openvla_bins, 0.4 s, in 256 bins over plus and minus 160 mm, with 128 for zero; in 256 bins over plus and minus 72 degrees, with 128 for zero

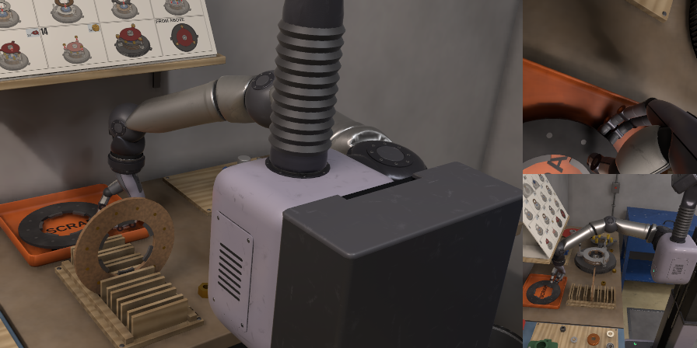R -287 83 1340, -70 68 23, 71 60 36, 20, tips 13 23 103, 20 57 105, 5 55 104, -9 35 50. Base. Camera 676, 8 -91 -41

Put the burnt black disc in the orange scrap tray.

131 125 127 129 131 122 84 128 132 127 128 126 128 129 130 128 128 127 131 128 128 128
